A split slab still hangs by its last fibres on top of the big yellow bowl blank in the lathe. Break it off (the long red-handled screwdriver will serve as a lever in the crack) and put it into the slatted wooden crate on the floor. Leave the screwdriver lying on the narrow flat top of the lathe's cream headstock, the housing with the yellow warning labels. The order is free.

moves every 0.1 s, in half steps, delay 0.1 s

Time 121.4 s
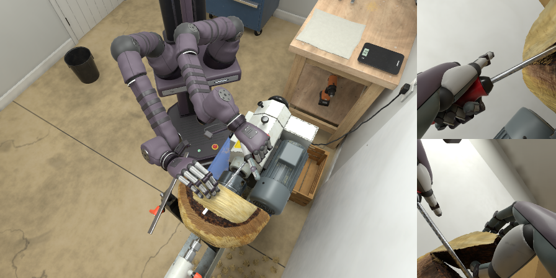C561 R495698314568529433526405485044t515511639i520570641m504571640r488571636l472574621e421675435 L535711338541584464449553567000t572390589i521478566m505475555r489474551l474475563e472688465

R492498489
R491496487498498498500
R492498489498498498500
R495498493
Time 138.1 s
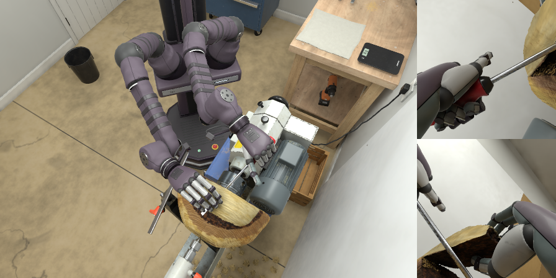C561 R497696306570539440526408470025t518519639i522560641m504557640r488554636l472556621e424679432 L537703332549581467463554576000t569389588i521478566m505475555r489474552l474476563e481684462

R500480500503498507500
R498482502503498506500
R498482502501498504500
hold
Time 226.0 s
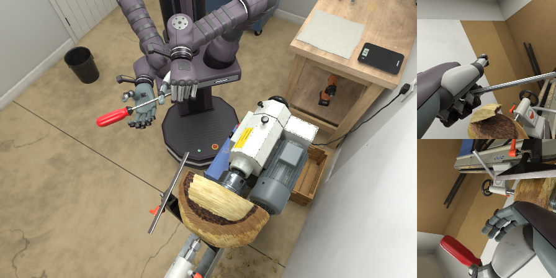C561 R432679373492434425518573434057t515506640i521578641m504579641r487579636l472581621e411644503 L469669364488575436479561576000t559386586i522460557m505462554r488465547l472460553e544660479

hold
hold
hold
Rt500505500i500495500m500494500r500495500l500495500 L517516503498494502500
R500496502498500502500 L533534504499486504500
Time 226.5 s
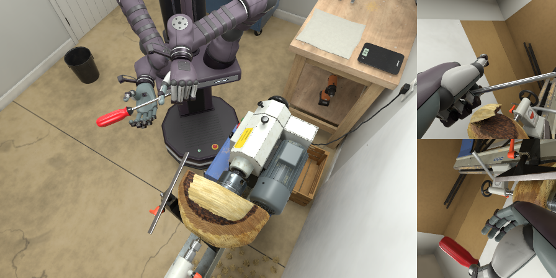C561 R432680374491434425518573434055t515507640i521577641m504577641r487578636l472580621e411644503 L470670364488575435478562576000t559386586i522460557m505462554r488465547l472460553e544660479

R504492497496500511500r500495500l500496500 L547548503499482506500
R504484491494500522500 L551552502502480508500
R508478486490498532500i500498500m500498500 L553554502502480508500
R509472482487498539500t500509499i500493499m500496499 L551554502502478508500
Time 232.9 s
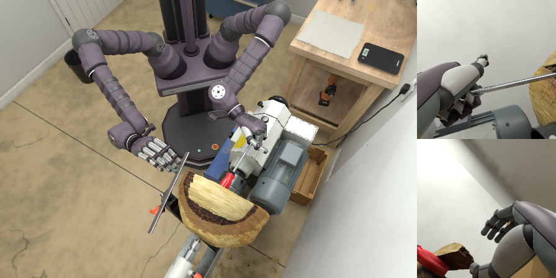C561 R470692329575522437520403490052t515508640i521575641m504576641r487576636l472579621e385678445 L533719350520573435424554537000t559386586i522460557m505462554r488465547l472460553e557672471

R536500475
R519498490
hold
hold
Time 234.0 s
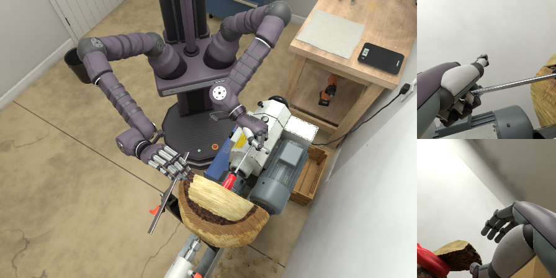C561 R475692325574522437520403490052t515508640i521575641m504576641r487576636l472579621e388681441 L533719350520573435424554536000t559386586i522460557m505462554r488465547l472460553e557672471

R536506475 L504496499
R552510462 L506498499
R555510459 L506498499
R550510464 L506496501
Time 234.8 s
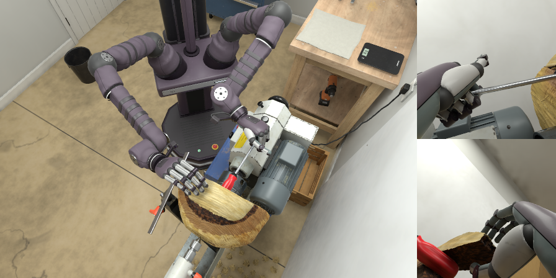C561 R488695314574522437521403490052t515508640i521575641m504576641r487576636l472579621e398690429 L535719349520573435424554537000t559386586i522460557m505462554r488465547l472460553e557672471

hold
hold
hold
Rt500505500i500495500m500495500r500495500l500495500 L500494502500498502500
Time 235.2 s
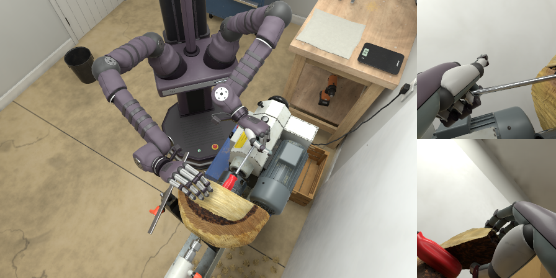C561 R490696313574522437521403490052t515508640i521575641m504576641r487576636l472579621e399691428 L535719348520573435424554537000t559386586i522460557m505462554r488465547l472460553e557672471

L502490502502500500500
Ri500495500m500495500r500495500l500495500 L503486504506500497500
Ri500495500m500495500r500494500l500495500 L503484506509498494500
Rt500501500i500495500m500495500l500495500 L503486507515498491500
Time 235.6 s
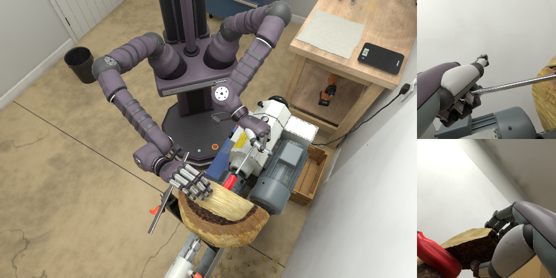C561 R490696313574522437521403490042t515513640i521570640m504570641r487570636l472573621e399691428 L535717349522574437425554538000t559386586i522460557m505462554r488465547l472460553e557672471

R501498504t500502500i500495500m500495500r500494500l500495500 L505488507520496488500
Rt500504500i500495500m500495500r500494500l500495500 L506488509524496485500e485504487
Rt500505500i500495500m500495500r500494500l500495500 L506488509525494483500
Rt500505500i499500500m500495500r500494500l500495500 L506490509525496483500
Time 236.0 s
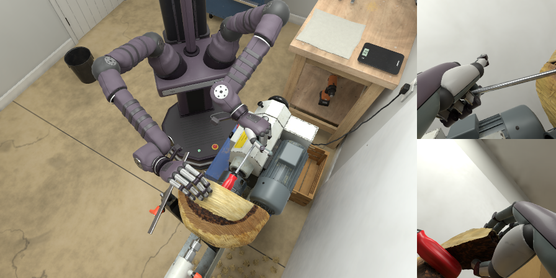C561 R490696313574522437520403490033t515516640i521564641m504563641r487562636l472567621e399691428 L537716350529579446429555543000t559386586i522460557m505462554r488465547l472460553e554671470

Rt501500500i500501500m500495500r500494500l500495500 L506488509524496485500
Rt500499500m500498500r500494500l500495500 L503488507518498488500
Rt501515497i500489497m500496498r500499500 L501488506513498491500
Rt502530492i499482494m500492496
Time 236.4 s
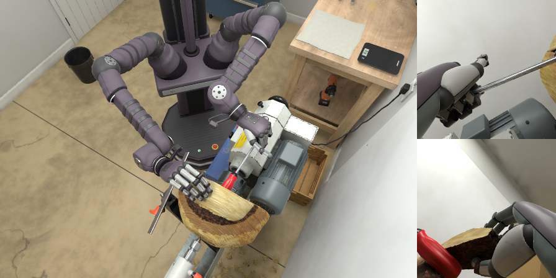C561 R490696313574522437520403490031t515516640i521565641m504561641r487555636l472560621e399691428 L538715351537583457433555549000t559386586i522460558m505462554r488465547l472460553e551671468

Rt502529492 Ll500500499
Rt502529492i499481494m501490496r500499500l500498500
Rt502531491i498480493m501489496
Rt503534489i498478492m501488495 Ll500499499
Rt503538487i498476490m500487494
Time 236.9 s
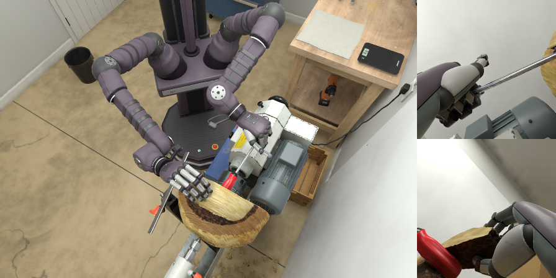C561 R490696313574522437520403490027t515521639i521564641m503560641r487555636l472557621e399691428 L538715351538583459433556549000t559386586i522460558m505462554r488465547l472460552e551671468

Rt504539486i499475490
Rm501487494
Ri498475490
R501496506
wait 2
R501492504500500502500
R500488502
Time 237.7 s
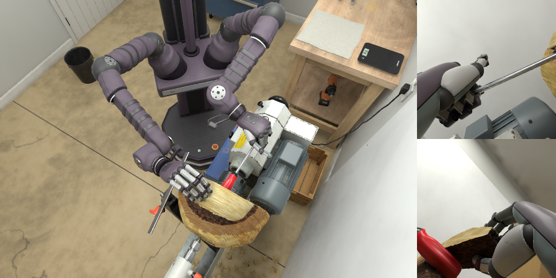C561 R490696312574522437521403490026t516521639i521564641m504560641r487555636l472557621e399691429 L538715351538582458433556549000t559386586i522460558m505462554r488465547l472460552e551671468

R500484500500498502500
R500480500500498502500
R500480500
hold
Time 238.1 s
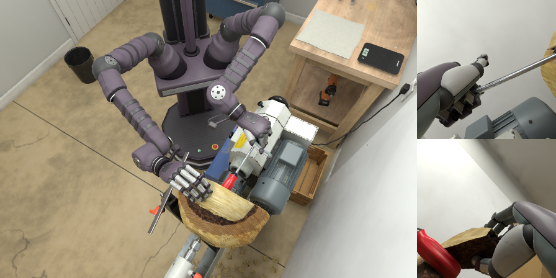C561 R490696312574525438523403489026t516519640i521562641m504558640r487555636l472557621e400691429 L538715351538583459433556549000t559386586i522460558m505462554r488465547l472460552e551671468

Rt502541486i498478491m500490496
R496484503
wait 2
L501490504506500497500
R496482503 L503484504509500496500
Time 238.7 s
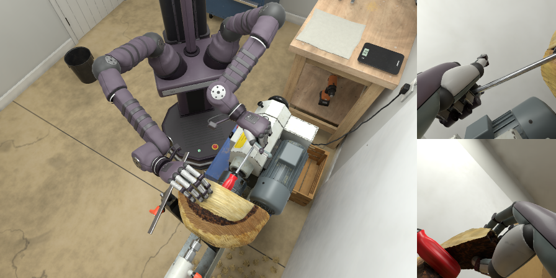C561 R490695312574525438523403488026t516518640i521562641m504558640r487555636l472557621e400690429 L538714352539583459434556550000t559386586i522460558m505462554r488465547l472460552e551671468

R496484503 L503476504511500494500
L502468502513500493500
L500464502513502493500
L498460500513502493500
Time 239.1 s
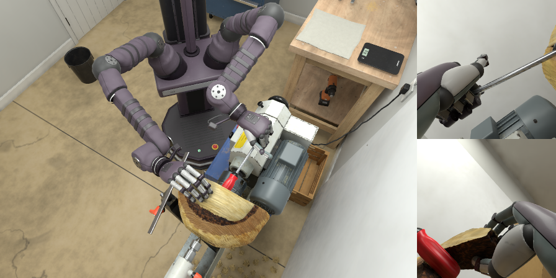C561 R490695312574525438523403488026t516519640i521562641m504558640r487555636l472557621e400690429 L539712352542584465436555554000t559386586i522460558m505462554r488465547l472460551e549671467

L498456500511502494500l500500499
L496456501
Rt501541485m501491496 L494460503506500499500
R495490507
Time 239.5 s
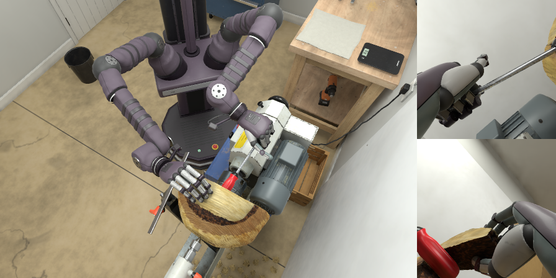C561 R490695312574525438523403488026t516518640i521562641m504558640r487555636l472557621e400690429 L540710351545583468439555557000t559386586i522460558m505462554r488465547l472461551e548671467

Ll499499499
hold
hold
L494462503508498498500
L494454501511498496500
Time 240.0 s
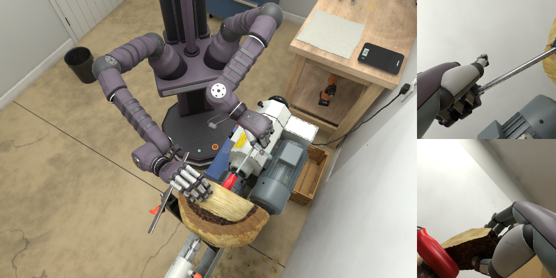C561 R490695312574525437523403489026t516518640i521562641m504558640r487555636l472557621e400690429 L540710351546583469440555558000t559386586i522460558m505462554r488465547l471461551e548671467

R497492507 L494450499513498495500
L494446499513500495500
L493442497514500497500
L491438498514500497500
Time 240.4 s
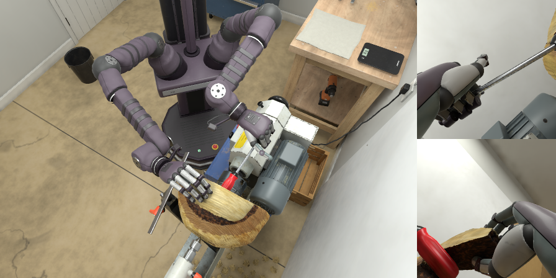C561 R490695312574525437522403489026t516519640i521562641m504558640r487555636l472557621e400690429 L541708351549583472442555561000t559386586i522460557m505462554r488465547l471461551e547671467

L489442498514498497500
L489442498l500499498
hold
R500508498
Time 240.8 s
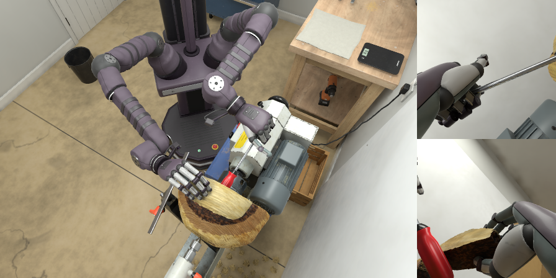C561 R489693312574523437522403490026t513520639i521563641m504560641r487555636l472557621e399690429 L539700351550583475443553563000t559386586i522460557m505462554r488465547l471461550e543670465

R504502497t503538487i499476490
R504496499 L502500502
R500492502 L501498504502500500500
R500492502
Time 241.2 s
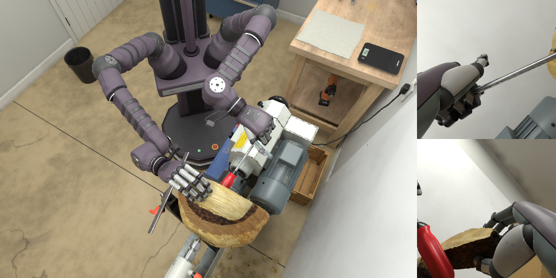C561 R490693312574524437522403489026t513520639i523563641m504560641r487555636l472557621e400690429 L539701351550584477443552564000t559386586i522460557m505462554r488465547l471461550e543671465

R500492500
R500490500t504539487
R498490500
R498490502
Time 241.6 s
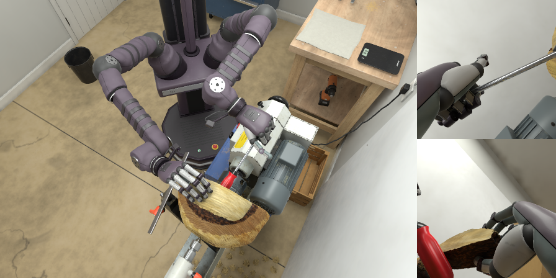C561 R490692311574524437522403489026t512520639i523563641m504560641r487555636l472557621e400690428 L539701351550584477443551564000t559386586i522460557m505462554r488465547l471461550e543671465

R500490502t506539486m500488495
R500490502
R500490502 Ll500499499
R500490502
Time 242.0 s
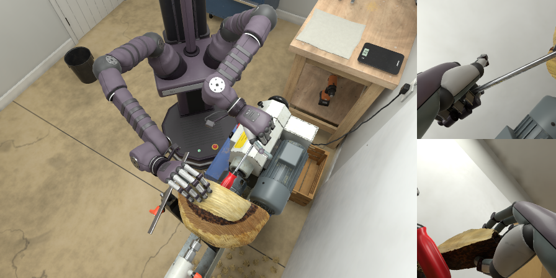C561 R489691311574524437522403489026t512520639i523563641m504560641r487555636l472557621e401690429 L539701351550584477443552564000t559386586i522460557m505462554r488465547l471461550e543671465

Rt508539486
R501490504
hold
R501492504
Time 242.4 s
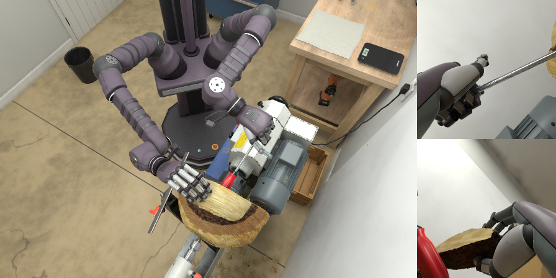C561 R489691311574524437522403489026t513520639i523563641m504560641r487555636l472557621e401690429 L539701351550584477443552564000t559386586i522460557m505462554r488465547l471461549e543671465

Rt507539486i496476489
hold
hold
R499472504500500498500 L501496504494502503500
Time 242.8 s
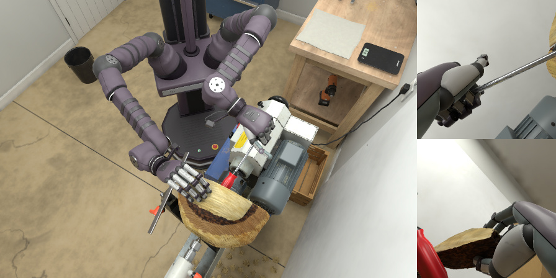C561 R489690311574524437522403489026t514520639i522563641m504560641r487555636l472557621e401690429 L539701351550584477443552564000t559386586i522460557m505462554r488465547l471461549e543671465

R495448505497500494500 L498496502489504508500
R489428508497500493500 L498494502486506511500
R480428514497500493500 L498494502486508513500
R462438524497500494500 L498494502484508513500
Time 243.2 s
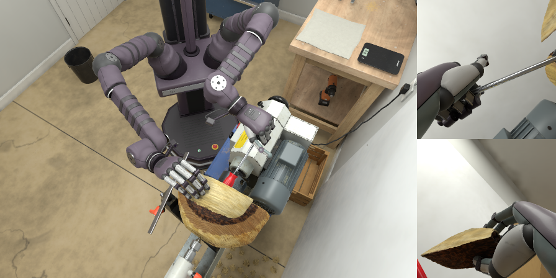C561 R488681311575521437519402490026t514520639i522563641m504560641r487555636l472557621e401687430 L539700350545584470442553562000t559386586i522460557m505462554r488465547l471461549e546669467

R444450537495500497500 L496496501484508513500
R428468549496498499500 L494494501484508513500
R419484556 L494496501486508513500
R420500560498498498500 L496496501486508513500
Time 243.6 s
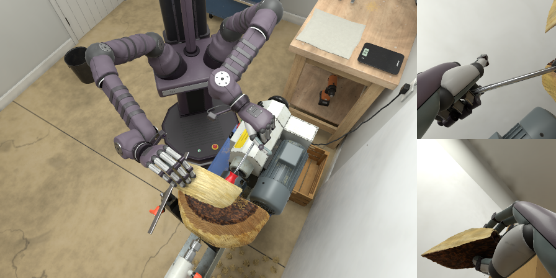C561 R476674318575519437518402493026t514520639i522563641m504560641r487555636l472557621e393680438 L537700349537584461441554560000t559386586i522460557m505462554r488465547l471461549e549668471

R423514564498498498500 L496494503488508511500e523500512
R431530566496498499500 L498484511489504508500l500499499
R435542565495498497500e455486543 L500472522493498505500
R443550566495496497500 L506466533495494505500
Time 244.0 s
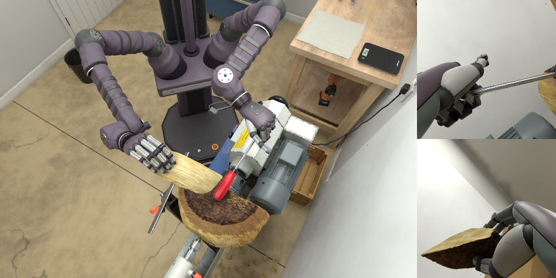C561 R464679329576517437517402495026t515520639i522563641m504560641r487555636l472557621e385675448 L536698350532583455440555559000t559386586i522460557m505462554r488465547l472461549e552667474

R447550563495496495500 L515468546498494502500
R458544555t507539486i498475489m501489496 L529476556502496500500
R468536545497498496500 L539484566
R481522530 L546490571504498497500
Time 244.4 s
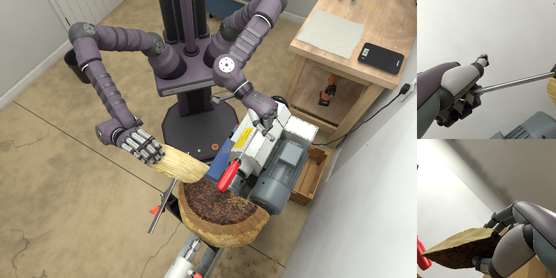C561 R455687338577514438515401497026t516520639i522563641m504559641r487555636l472557621e380673454 L540694358533583456439555557000t559386586i522460557m505462554r488465547l472461549e554662482

L549492572506498497500
L549492572507498497500
L549494572507498497500
L547496573506498497500
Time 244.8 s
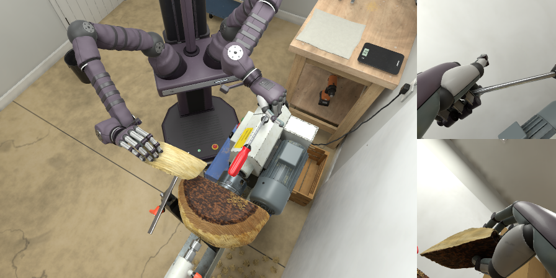C561 R454688340577513438515401498026t516520639i523563641m504559641r487555636l472557621e380673454 L549693370536584459440554558000t559386586i522460557m505462554r488465547l472461549e556656495

L546500571506498497500
L543502567507498497500
L541506563509498496500
L538510562509498494500
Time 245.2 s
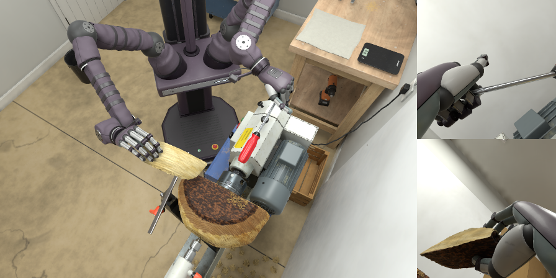C561 R454688340577513438515401498026t516520639i523563641m504559641r487555636l472557621e380673454 L556694382538584463441553560000t559386586i522460557m505462554r488465547l472461549e555651508

L536512560509498494500
L533512557507498495500
L530510549507498497500
L521506535
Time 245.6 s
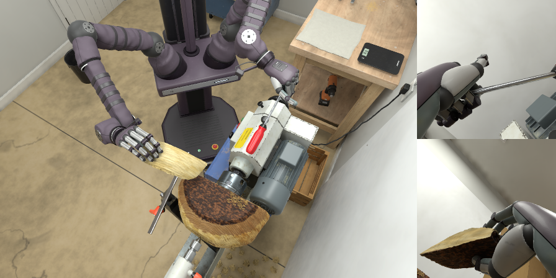C561 R454688340577513438515401498026t516520639i523563641m504559641r487555636l472557621e380673454 L563696391542585467442553562000t559386586i522460557m505462554r488465547l472461549e552649517

hold
hold
hold
hold
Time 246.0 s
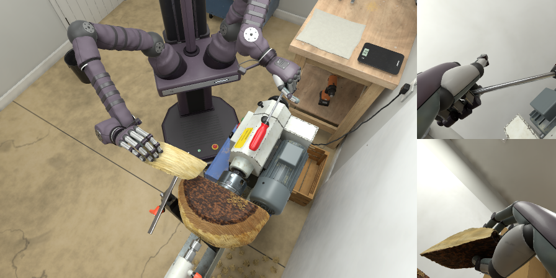C561 R454688340577513438515401498026t516520639i523563641m504559641r487555636l472557621e380673454 L564697393542585469442552563000t559386586i522460557m505462554r488465547l472461549e551648519

L499508506
L496518511
L497526515
L497526515
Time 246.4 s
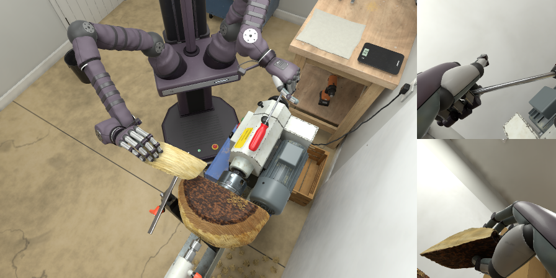C561 R454688340577513438515401498026t516520639i523563641m504559641r487555636l472557621e380673454 L563700394542585469442552563000t559386586i522460557m505462554r488465547l472461549e551648519

L498524511
L500518508500500500500
L501508504505498495500
L503498504512498489500
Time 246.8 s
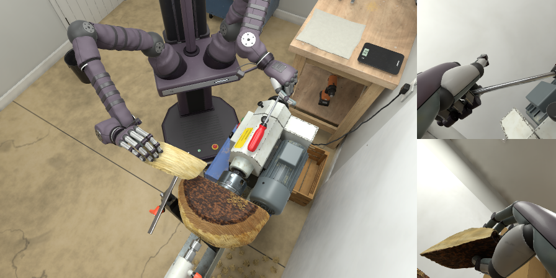C561 R454688340577513438515401498026t516520639i523563641m504559641r487555636l472557621e380673454 L563703396544585470442552563000t559386586i522460557m505462554r488465547l472461549e551648519

L505490503519496484500
L507484503521496482500
L507484503523496481500
L507482503524496479500
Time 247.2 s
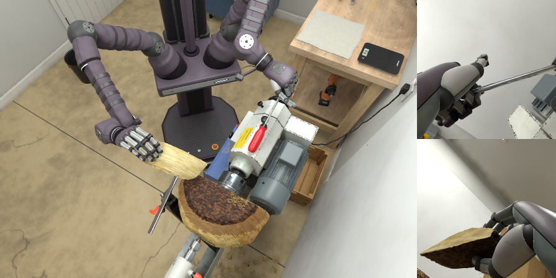C561 R454688340577513438515401498026t516520639i523563641m504559641r487555636l472557621e380673454 L565701396553583480446550568000t559386586i522460557m505462554r488465547l472461549e553649514

L507484505524496479500
L509482506523496481500
L514478518520492490500
L520472531518490501500
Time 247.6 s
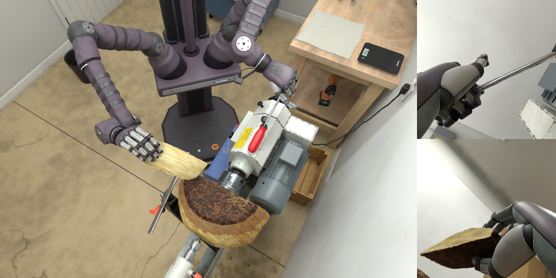C561 R454688340577513438515401498026t516520639i523563641m504559641r487555636l472557621e380673454 L567698398562579493450546573000t559386586i522460557m505462554r488465547l472461549e554651509

L522470541514488508500
L520470543510490510500
L514478530
L507488517503496506500
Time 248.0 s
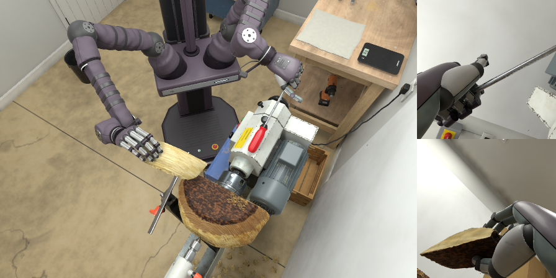C561 R454688340577513438515401498026t516520639i523563641m504559641r487555636l472557621e380673454 L570694404558581502444538573000t559386586i522460557m505462554r488465547l472461549e552649514

hold
hold
hold
L508518509496498509500
L515536515491498518500
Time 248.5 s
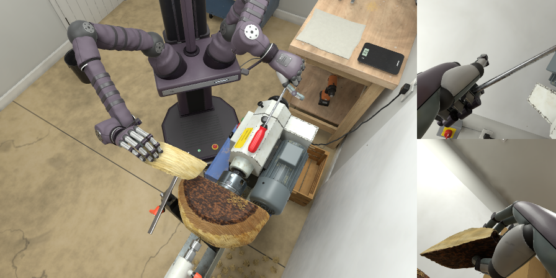C561 R454688340577513438515401498026t516520639i523563641m504559641r487555636l472557621e380673454 L570694405557582503442537573000t559386586i522460557m505462554r488465547l472461549e552649514

L521554523488496525500
L521560524487496529500
L517564523488494531500
L514564522488494531500
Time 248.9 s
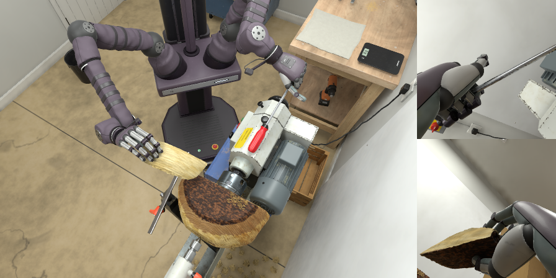C561 R454688340577513438515401498026t516520639i523563641m504559641r487555636l472557621e380673454 L572703408545589499436533569000t559386586i522460557m505462554r488465547l472461549e550648520

L510562519488494531500
L507560517488496531500
L505556513489496529500
Rt507540486i497474488 L504550511491498526500
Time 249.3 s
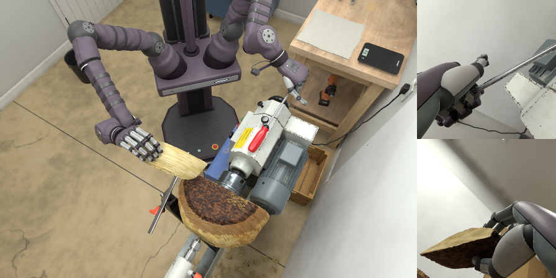C561 R454688340577513438515401498026t516520639i523563641m504559641r487555636l472557621e380673454 L573715410528596494428525565000t559386586i522460557m505462554r488465547l472461549e549647524

L502548510490498524500
L500546508490498522500
L498542509492498520500
L497538507493498518500
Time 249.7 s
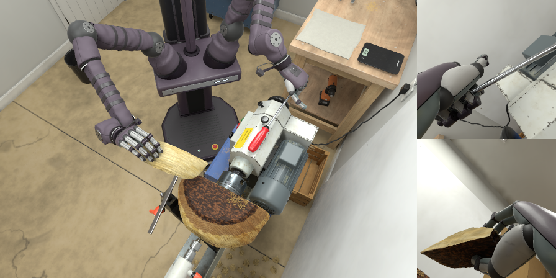C561 R454688340577513438515401498026t517520640i523563641m504559641r487555636l472557621e380673454 L573724411514598489424518563000t559386586i522460557m505462554r488465547l472461549e549647526

L497534505493498516500
L497532505493498516500
Rt504540485m500491496 L495530505493498516500
L493528505494498513500
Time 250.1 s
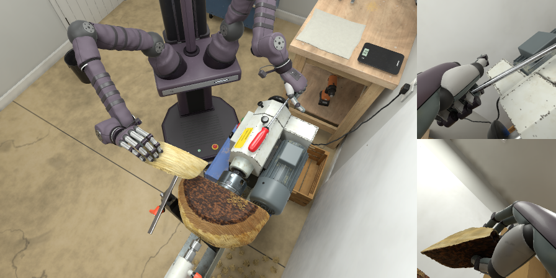C561 R454688340577513438515401498026t517520640i523563641m504559641r487555636l472557621e380673454 L572730411504599485422513561000t559386586i522460557m505462554r488465547l472461549e549647526

L491524508496496511500
L489518508498496509500
L489514508498494509500
L488512511498494509500
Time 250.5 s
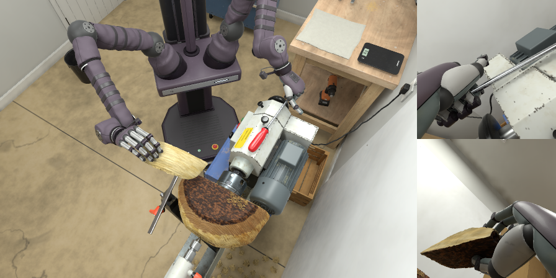C561 R454688340577513438515401498026t517520639i523563641m504559641r487555636l472557621e380673454 L570734412498598483420509559000t559386586i522460557m505462554r488465547l472461549e549647526

L489514508495496507500
L491514506495498505500
L495516505495498505500
L494514503495498505500
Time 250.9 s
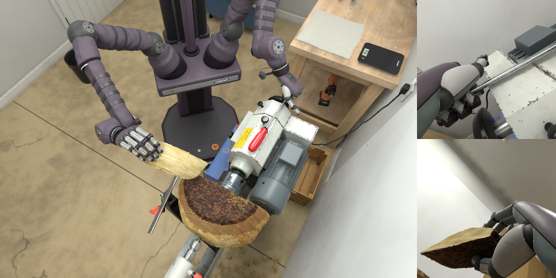C561 R454688340577513438515401498026t517520639i523563641m504559641r487555636l472557621e380673454 L568737412495598480418507557000t559386586i522460557m505462554r488465547l472461549e549647527

L496510503
L498504502
hold
hold
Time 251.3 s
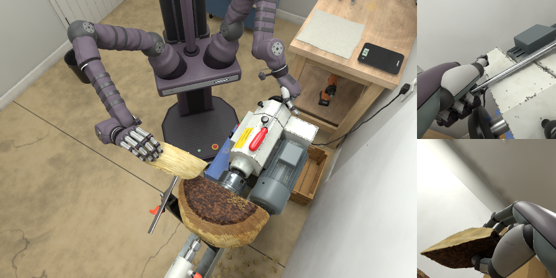C561 R454688340577513438515401498026t517520639i523563641m504559641r487555636l472557621e380673454 L567739413493597478418507556000t559386586i522460557m505462554r488465547l472461549e549647527

hold
L504500511500496500500
L508502521500494500500
L514504530500494502500
L517502537
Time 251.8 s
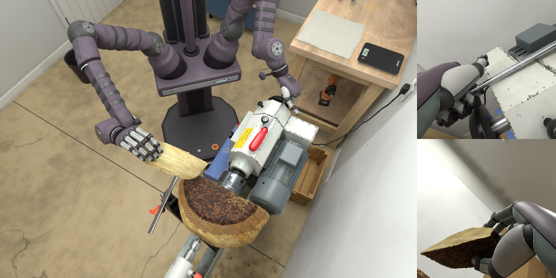C561 R454688340577513438515401498026t517520639i523563641m504559641r487555636l472557621e380673454 L568739414493597478417507555000t559386586i522460557m505462554r488465547l472461549e548647528

Rt504539486 L522500541503498504500
L522502543503500506500l500499499
L522502543505500507500e476496523
L522500543505500507500
